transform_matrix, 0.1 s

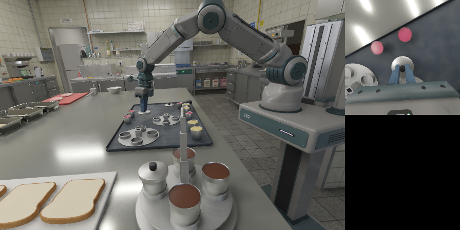R 614 -320 916, 12 -8 -99, -61 -79 -1, 14. Camera 728 522 1170, -29 -90 -33, -95 32 -5
matrix: 0.782 -0.611 0.123 0.614 -0.606 -0.791 -0.085 -0.320 0.149 -0.008 -0.989 0.916; gripper: 0.014

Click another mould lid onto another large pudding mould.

matrix: 0.759 -0.641 0.117 0.624 -0.635 -0.768 -0.086 -0.265 0.145 -0.009 -0.989 0.930; gripper: 0.000
